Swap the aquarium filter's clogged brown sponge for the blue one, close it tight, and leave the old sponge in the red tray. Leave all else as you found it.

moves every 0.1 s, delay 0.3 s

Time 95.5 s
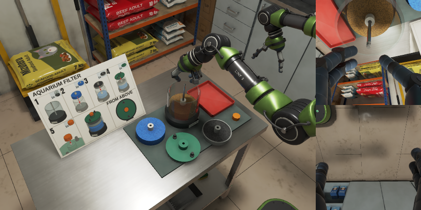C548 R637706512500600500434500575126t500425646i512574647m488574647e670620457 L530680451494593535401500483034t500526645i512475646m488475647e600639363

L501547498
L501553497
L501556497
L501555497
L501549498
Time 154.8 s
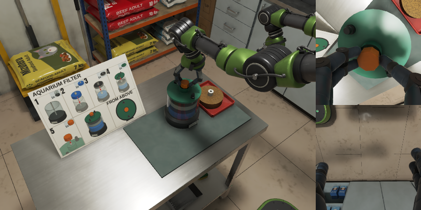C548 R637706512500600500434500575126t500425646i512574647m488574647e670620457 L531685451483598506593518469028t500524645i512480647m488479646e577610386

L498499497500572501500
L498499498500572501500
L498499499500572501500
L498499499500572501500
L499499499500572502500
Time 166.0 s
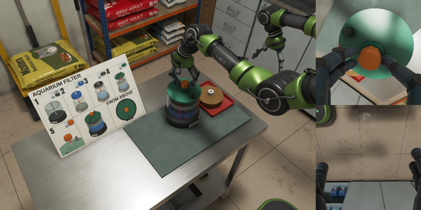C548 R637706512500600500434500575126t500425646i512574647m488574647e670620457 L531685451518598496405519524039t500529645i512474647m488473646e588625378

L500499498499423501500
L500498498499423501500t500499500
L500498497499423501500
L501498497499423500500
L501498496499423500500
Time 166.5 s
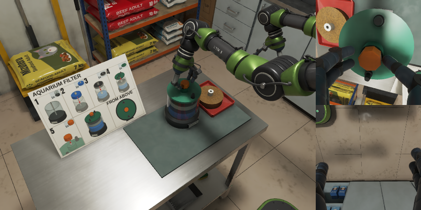C548 R637706512500600500434500575126t500425646i512574647m488574647e670620457 L531686451513598513432519429043t500531645i512470647m488471646e584618385

L502498497499423499500
L502498496499423499500
L502498496499423499500
L502497497499423499500
L502498497500423499500
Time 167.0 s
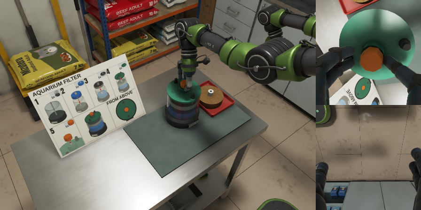C548 R637706512500600500434500575126t500425646i512574647m488574647e670621457 L530686452494598518529519406044t500531646i512470647m488471646e578608389

L502498497500423499500
L502498497500423499500
L502498498500423499500
L502499498501423499500
L502499498501423499500
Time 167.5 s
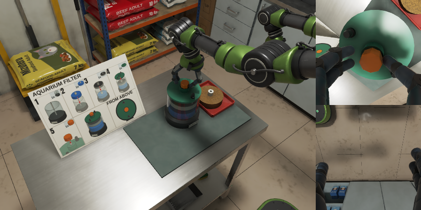C548 R637706512500600500434500575126t500425646i512574647m488574647e670621457 L530685451482598504596518479044t500531646i512470647m488471646e577610386

L502499498501423499500
L502499499501423500500
L501499499501423500500
L501499500501427500500
L501499500502447500500
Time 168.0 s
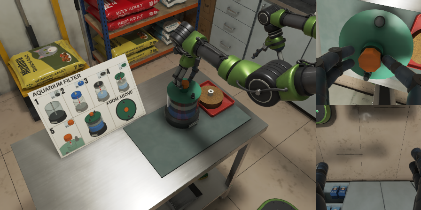C548 R637706512500600500434500575126t500425646i512574647m488574647e670621457 L530685451488598486565518573043t500531646i512470647m488471646e581620379

L502499500502470501500
L501499500501487501500
hold
L501499499
hold
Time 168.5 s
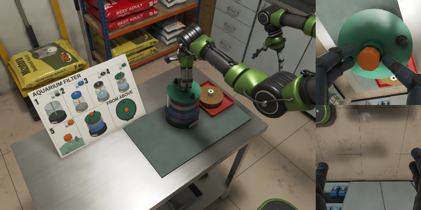C548 R637706512500600500434500575126t500425646i512574647m488574647e670620457 L530685451503598483487518598043t500531646i512470647m488471646e585626375

hold
L501499498500501500500t500496500i500504500m500504500
L501499498500502500500t500488500i500512500m500511500
L501499499500504500500t500488500i500512500m500511500
L501499499500506500500t500492500i500507500
L501499498500513500500t500497498i500500499m500500499
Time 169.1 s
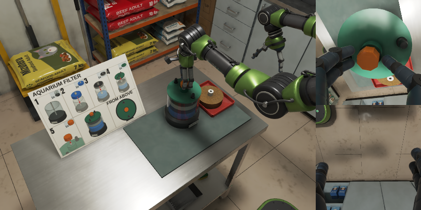C548 R637706512500600500434500575126t500425646i512574647m488574647e670620457 L530685451503598483483518597042t500530646i512471647m488471646e586626375

L501500498500523500500t500493496i500504497m500504498
L501500498500540500500t500488495i500508497m500507497
L501499498500557500500
L501498498500568499500t500487496i500509498m500509498
L501498497501573499500m500508498
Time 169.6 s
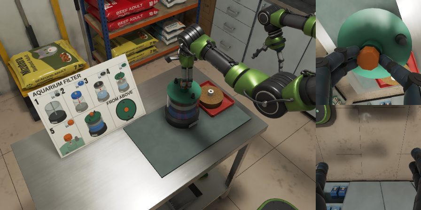C548 R637706512500600500434500575126t500425646i512574647m488574647e670620457 L530685451501598482496518598029t500524645i512478647m488478646e585626375

L501498497501575499500
L500499497501576499500
L500498497500576499500
L499498498500576499500
L499498498500576499500
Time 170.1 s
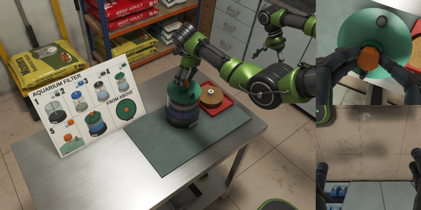C548 R637706513500600500434500575126t500425646i512574647m488574647e670621457 L531685451486598488572518566027t500523645i512479646m488479646e581620379

L499498498499577499500
L499499497499577499500
L499499497499577500500
L499499497499576500500
L499499498499576500500
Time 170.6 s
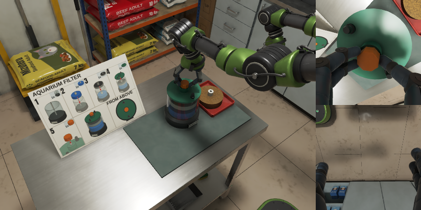C548 R637706512500600500434500575126t500425646i512574647m488574647e670620457 L530685451483598506594518471027t500523645i512480646m488479646e576610386

L499498498500576501500
L499499499500577501500
L500499499500577501500
L500499500500577502500
L500498500500577502500
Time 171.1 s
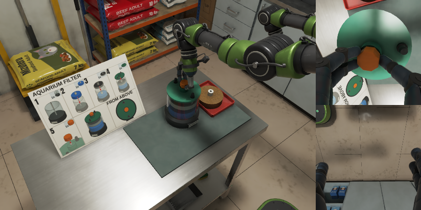C548 R637706512500600500434500575126t500425646i512574647m488574647e670620457 L530685451497598518522518404027t500523645i512480646m488479646e578607390

L500498500500576502500
L500498500500576502500
L500499501501577502500
L501499501501577501500
L501499500501577501500
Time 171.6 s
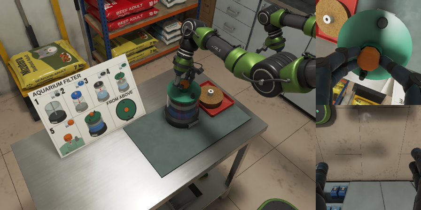C548 R637706512500600500434500575126t500425646i512574647m488574647e670620457 L530686451514598512428519433027t500523645i512480646m488479646e584617385

L502499500501576501500
L502499500502572501500
L501499500502553501500
L501499500502531501500
hold
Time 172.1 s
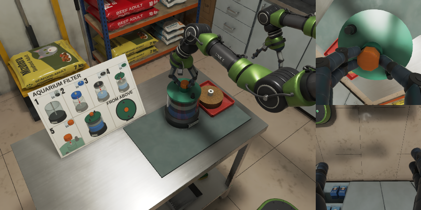C548 R637706512500600500434500575126t500425646i512574647m488574647e670621457 L530686451518598494406519528027t500523645i512480646m488479646e588625378

L501498499
hold
hold
L501498499500499500500t500490497i500506498m500506498
L501498499500497500500t500497499i500502499m500502499
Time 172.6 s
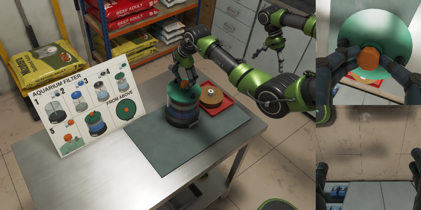C548 R637706512500600500434500575126t500425646i512574647m488574647e670621457 L530686451512598488429517568027t500523645i512480646m488479646e588627376

L501498499500491500500t500501500i500499500m500499500
L501499498500483500500t500502500i500498500m500498500
L501499498500468500500t500503500i500497500m500497500
L500499498500453500500t500504500i500496500m500496500
L500499498500442502500t500506500i500493500m500495500
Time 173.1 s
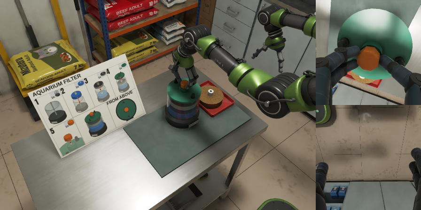C548 R637706512500600500434500575126t500425646i512574647m488574647e670621457 L530686451513598488425518564030t500525645i512478647m488478646e588627376

L500500498500436504500t500505500m500496500
L501500498500434508500t500502500m500497500
L501499499499434511500i500499500
L501500500496436512500t500499500
L501500500494439512500
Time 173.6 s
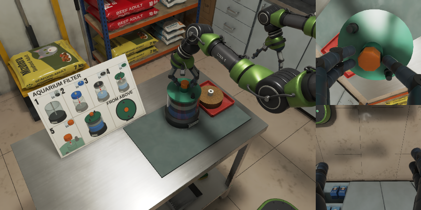C548 R637706512500600500434500575126t500425646i512574647m488574647e670620457 L531686451517599499401517503043t500532645i512471647m488472646e588625378

L500499500494454509500
L500498499496473506500
L500498498498488503500
hold
hold
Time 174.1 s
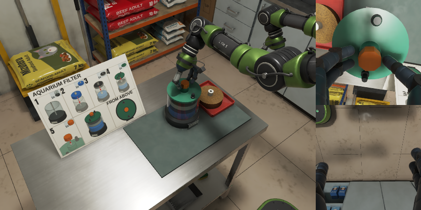C548 R637706513500600500434500575126t500425646i512574647m488574647e670620457 L530686451502600501428502430043t500531645i512471647m488471646e587615389

hold
L501499497t500498500i500503500m500502500
L501499497500501500500t500490500i500511500m500510500
Lt500489500i500512500m500511500
L501499497500502500500t500489500i500511500m500511500
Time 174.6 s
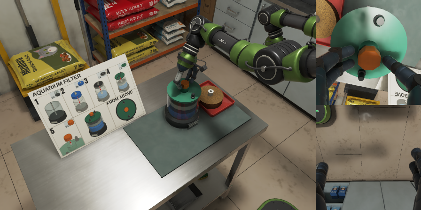C548 R637706512500600500434500575126t500425646i512574647m488574647e670621457 L530686451500600500433500426043t500531645i512471647m488471646e586611391

Lt500497499i500502499m500501500
L501499498501503500500t500488495i500510496m500506497
L501501498501504500500t500478490i500517493m500513494
L501502498500508500500t500477489i500518492m500515493
L502501498500517500500t500475489i500521492m500517494
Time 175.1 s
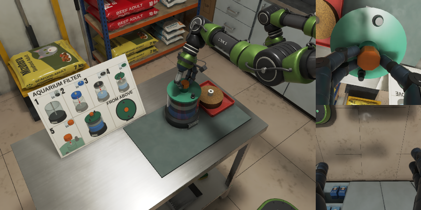C548 R637706512500600500434500575126t500425646i512574647m488574647e670620457 L530686451500600500432500427028t500524646i512478647m488480647e586612391

L502501499500527500500t500476490
L502500498500535500500
L502500498500540500500
L502500498500542500500
L502500498500543500500
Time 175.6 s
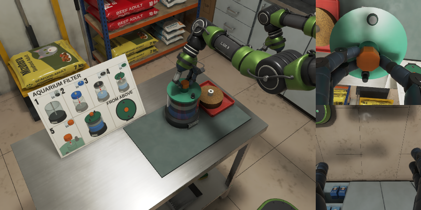C548 R637706512500600500434500575126t500425646i512574647m488574647e670621457 L530687451500600500418500442025t500522644i512479646m488481645e588616388

L502500497500543501500
L502500497500541501500
L502500497500531501500
hold
hold
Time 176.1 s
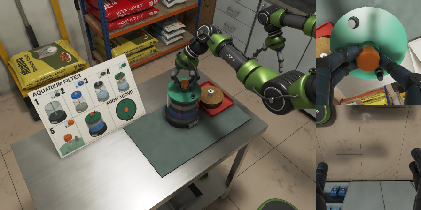C548 R637706513500600500434500575126t500425646i512574647m488574647e670620457 L530687451501600500400501495025t500522644i512479646m488481646e593627379

hold
hold
hold
Lt500482494i500516495m500513496
L501500497500500500500t500494498i500505499m500504499
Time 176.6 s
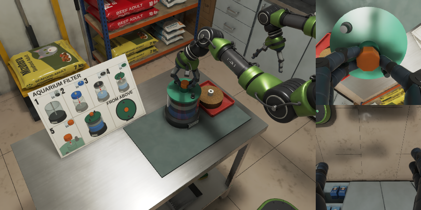C548 R637706513500600500434500575126t500425646i512574647m488574647e670621457 L530687451500600500401500515025t500522644i512479646m488481646e594631375

Lt500501500i500499500m500499500
L501497497t500502500i500498500m500498500
L501484497500501500500t500502500i500497500m500496500
L503470494t500503500i500496500m500496500
L510460484t500512500i500487500m500485500
L520460472500500500500t500518500i500484500m500483500
L529465460500499500500t500512500
L533469455t500505500m500493500
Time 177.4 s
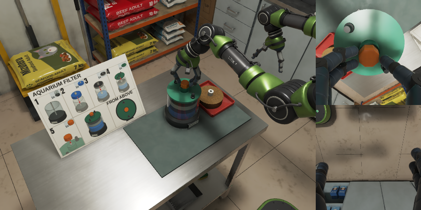C548 R637706513500600500434500575126t500425646i512574647m488574647e670620457 L531681450500600500401500515035t500527645i512475646m488476646e595631374

L532474455499498499500i500497500
L528478461
L519486473i500499500
hold
hold
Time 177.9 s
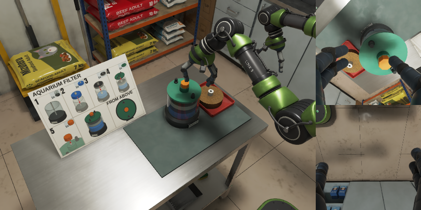C548 R637706512500600500434500575126t500425646i512574647m488574647e670620457 L542668436500600501401499514064t500541645i512461647m488461646e602639363

L501498498500500500500
hold
L501499498
hold
hold
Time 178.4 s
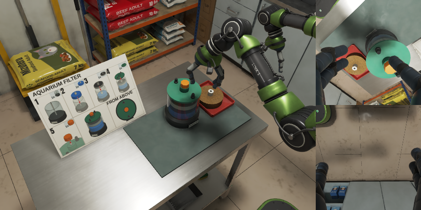C548 R637706513500600500434500575126t500425646i512574647m488574647e670620457 L546666431500600500401500514064t500541645i512460646m488461646e605642359

hold
hold
hold
hold
hold
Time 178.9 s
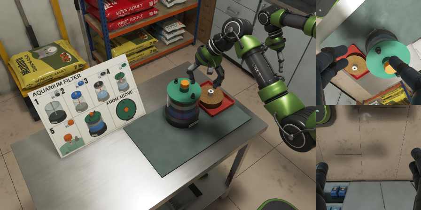C548 R637706512500600500434500575126t500425646i512574647m488574647e670620457 L546666431500600500401500514064t500541645i512460646m488461646e605642359

hold
hold
hold
hold
hold
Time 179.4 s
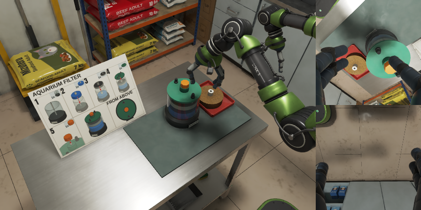C548 R637706512500600500434500575126t500425646i512574647m488574647e670620457 L546666431500600500401500514064t500541645i512460646m488461646e605642359

done
